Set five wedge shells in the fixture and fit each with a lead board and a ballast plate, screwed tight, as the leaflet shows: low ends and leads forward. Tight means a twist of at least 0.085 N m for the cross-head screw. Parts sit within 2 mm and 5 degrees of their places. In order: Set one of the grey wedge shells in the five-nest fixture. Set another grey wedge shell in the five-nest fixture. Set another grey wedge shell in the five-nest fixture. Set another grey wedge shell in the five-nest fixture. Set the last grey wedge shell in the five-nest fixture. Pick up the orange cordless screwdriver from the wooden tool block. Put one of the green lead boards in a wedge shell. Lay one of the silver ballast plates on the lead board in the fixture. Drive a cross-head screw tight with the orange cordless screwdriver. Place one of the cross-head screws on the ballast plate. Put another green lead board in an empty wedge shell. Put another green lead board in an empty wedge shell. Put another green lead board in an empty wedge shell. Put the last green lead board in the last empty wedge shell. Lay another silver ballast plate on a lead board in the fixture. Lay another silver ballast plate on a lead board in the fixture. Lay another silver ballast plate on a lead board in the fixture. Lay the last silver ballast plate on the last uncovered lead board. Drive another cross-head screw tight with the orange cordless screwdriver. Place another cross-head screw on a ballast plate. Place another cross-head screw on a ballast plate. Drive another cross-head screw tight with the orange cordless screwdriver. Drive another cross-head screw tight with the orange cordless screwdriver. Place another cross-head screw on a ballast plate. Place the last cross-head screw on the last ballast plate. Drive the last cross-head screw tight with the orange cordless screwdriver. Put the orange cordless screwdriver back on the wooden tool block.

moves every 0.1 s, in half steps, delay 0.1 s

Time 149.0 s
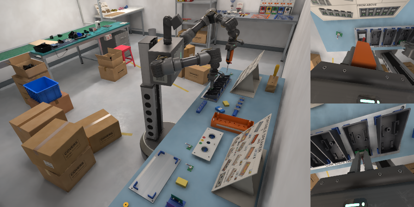C534 R615714619500600499445499416012e595621567 L660668666500600500425500434042e625588716

hold
hold
R500500498e499492502
hold
hold
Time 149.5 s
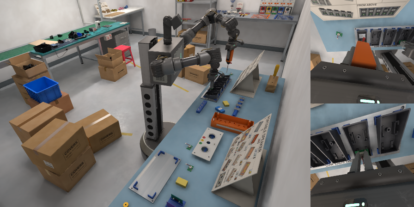C534 R615714618500600499445499416012e595620567 L660668666500600500425500434042e625588716

R500498500
hold
hold
R498510500
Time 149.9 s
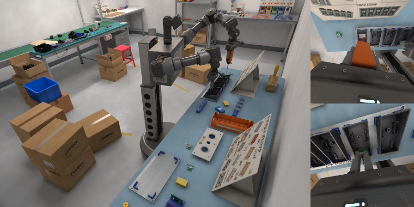C534 R615713618500600499445499416012e595620567 L660668666500600500425500434042e625588716

R496520501502500500500
R496524501
R498520499
R500516498
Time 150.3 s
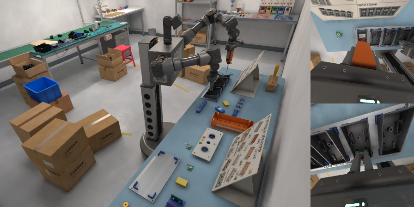C534 R615717619500600500445500416012e595622567 L660668666500600500425500434042e625588716

R500514500
R498510500502500500500
hold
R500502498
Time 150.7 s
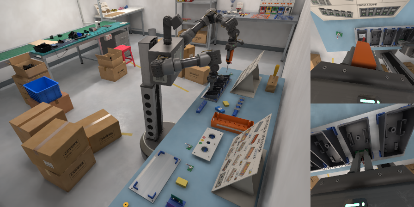C534 R614719619500600500445500416012e596624567 L660668666500600500425500434042e625588716

hold
hold
R500500500500500500515
R500500500500500500509
hold
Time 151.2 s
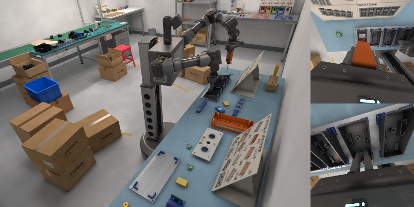C534 R615720619500600500445500416012e596624566 L660668666500600500425500434042e625588716

hold
R498496500
R498476500
R498452499500500500511
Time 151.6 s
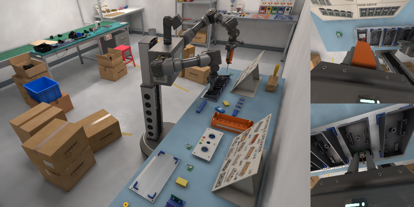C534 R615720619500600500445500416021e596624566 L660668666500600500425500434042e625588716

R496424491
R488410478
R474428445
R460460411
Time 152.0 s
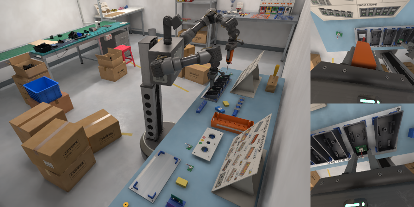C534 R614707617500600501445501416032e594616563 L660668666500600500425500434042e625588716

R452488390498502500500e483466395
R451496384e475460397
R447500383e468464397
R446500388
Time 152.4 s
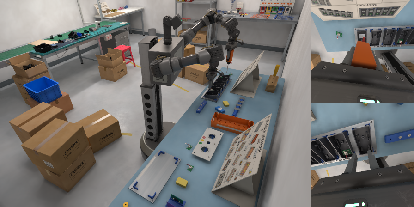C534 R606702598501600500445500417032e591608544 L661668666500600500425500434042e625588716

R447500385500502502500
R449500385
R449500385
R448500387
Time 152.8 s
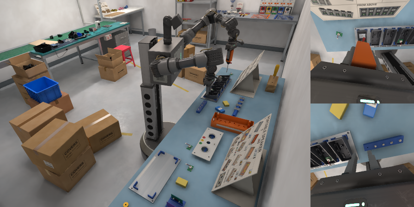C534 R596702577500600500444500417032e583606523 L660668666500600500425500434042e625588716

R448498389498502500500e432494399
R448498387e422496402
R450500387e415500404
R448500387e405508406
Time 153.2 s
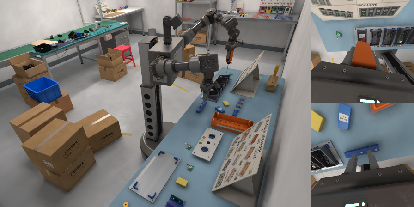C534 R586702555501600500443500418032e570606502 L660668666500600500425500434042e625588716

R450500387500502500500e393506409
R447500385
R448500387
R448498387499502502500
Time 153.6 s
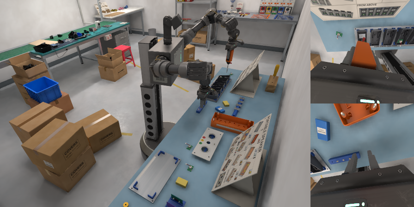C534 R576702533501600500443501418032e550607484 L660668666500600500425500434042e625588716

R448500387
R449498385498502500500
R450500387e376526463
R450500387e380526472
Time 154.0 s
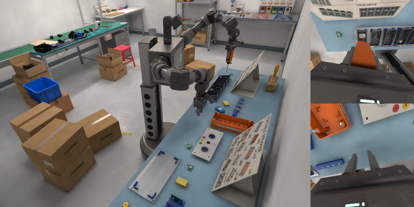C534 R566702511500600500442500419032e525612472 L660668666500600500425500434042e625588716

R450500387498502500500e388528480
R450498387e396534486
R450498387e408534494
R449500385498502500500e415530498
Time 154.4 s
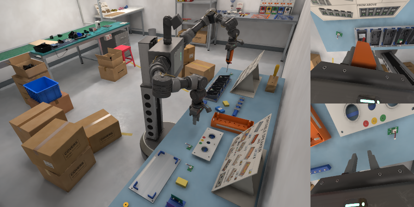C534 R557702490500600500441500419032e503618468 L660668666500600500425500434042e625588716

R450504387e429516503
R453510394e448512505
R466534420
R479558449
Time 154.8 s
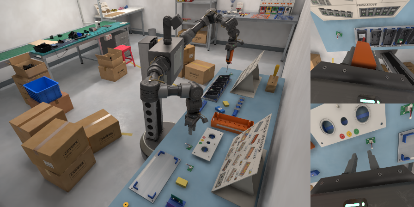C534 R547703468500600500441501420032e488623468 L660668666500600500425500434042e625588716

R490568476
R498556490
R501532498
hold
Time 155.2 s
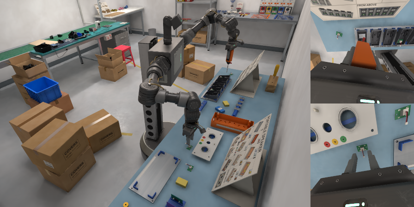C534 R544714462500600500440500420032e487627467 L660668666500600500425500434042e625588716

hold
hold
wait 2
R500500502
hold
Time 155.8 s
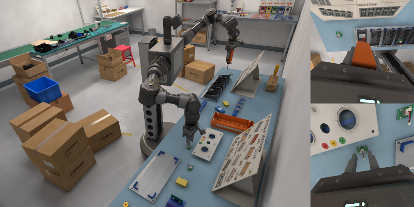C534 R544715462500600499440499420032e488627467 L660668666500600500425500434042e625588716

hold
hold
R500512500502502500500e500516498
R498526499502504500500
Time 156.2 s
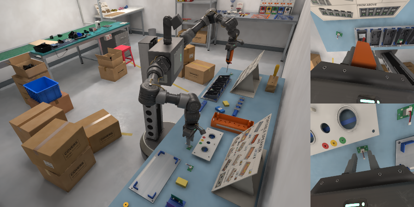C534 R544716462500600499440499420032e488627467 L660668666500600500425500434042e625588716

R496534499
R498530499
R498524500
R498520500
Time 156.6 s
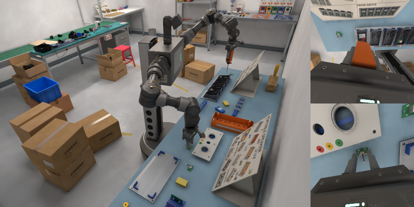C534 R544721462500600500439500421032e488630467 L660668666500600500425500434042e625588716

R498514500
R500508500500500500468e500514498
Re496510499
hold
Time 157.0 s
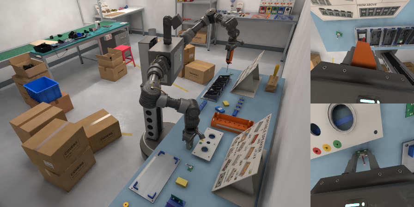C534 R544724462500600500439500421025e489631467 L660668666500600500425500434042e625588716

hold
hold
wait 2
R500480500
R500456500
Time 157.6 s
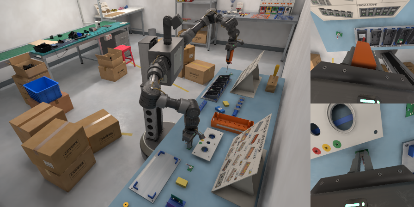C534 R544724462500600500439500421012e489632467 L660668666500600500425500434042e625588716

R500432500
R498422500
R506420515e497466503
R519428543e513454501
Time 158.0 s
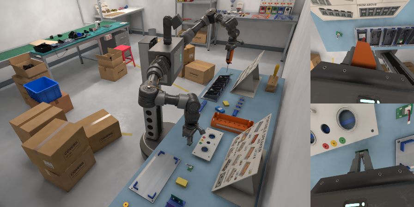C534 R544713462500600500439500421012e486630467 L660668666500600500425500434042e625588716

R530446571e529444501
R540470595500498502500
R544490605
R545500608502498500500
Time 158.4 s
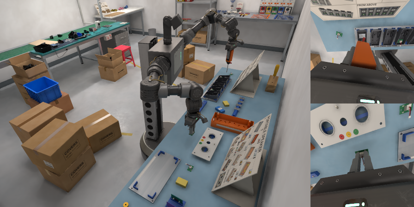C534 R549702473500600499439499421012e491621468 L660668666500600500425500434042e625588716

R545502608
R546502610502498500500e597462511
R546500612e607458517
R548500612502498500500e613460526
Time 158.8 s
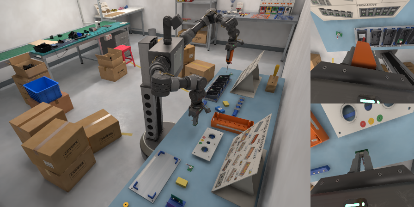C534 R558702494500600499440499420012e507614468 L660668666500600500425500434042e625588716

R548500612e615466532
R548502612502498500500e624472542
R546500610502498500500e624476552
R546500612502498500500e624480562
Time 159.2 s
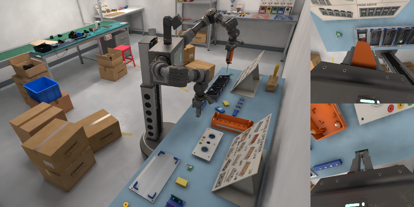C534 R567702515500600499441499419012e529607475 L660668666500600500425500434042e625588716

R546500612502498500500e618482568
R546500610502498500500e611484576
R545500608502498500500e605488583
R545500608502498500500e598490587
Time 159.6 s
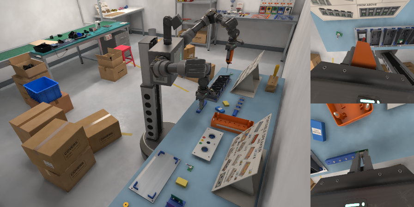C534 R576702536500600499442499419012e553603488 L660668666500600500425500434042e625588716

R545500608e591494593
R545500608502498500500e581494595
R545498608
R545498608500498500500
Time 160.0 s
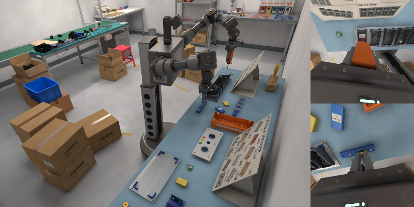C534 R585702556500600500443500418012e571601506 L660668666500600500425500434042e625588716

R545500608500498500500
R545500608
R545500608501498498500
R545500606e537504602
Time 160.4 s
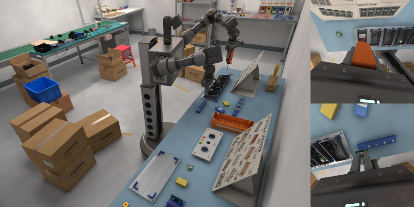C534 R593702578499600500444499417012e583602526 L660668666500600500425500434042e625588716

R541510599502498500500e532510597
R535528584500498500500
R525546560
R514550532 L500498498
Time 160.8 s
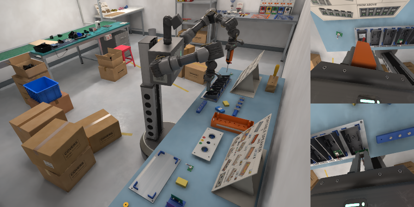C534 R601704597499600500445499417012e590604544 L660668666500600500425500434042e625588716

R504540509
hold
R499506496
hold
